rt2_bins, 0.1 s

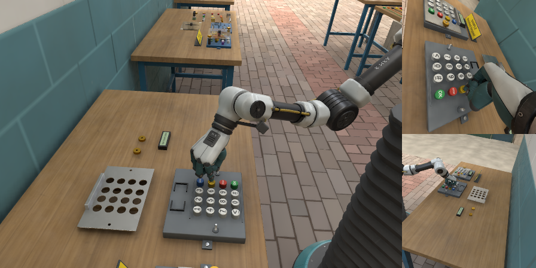R 627 -261 51, 2 0 -100, 93 37 2, 0, tips 21 44 80, 18 44 123, 6 43 75, -10 40 66, -22 38 60. Base. Camera 914 244 608, -37 -73 -58, -90 44 2

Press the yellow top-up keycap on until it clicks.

0 127 128 128 128 128 128 255 128 128 128 128 127 127 128 128 128 128 128 128 128 128 128 128 128 128
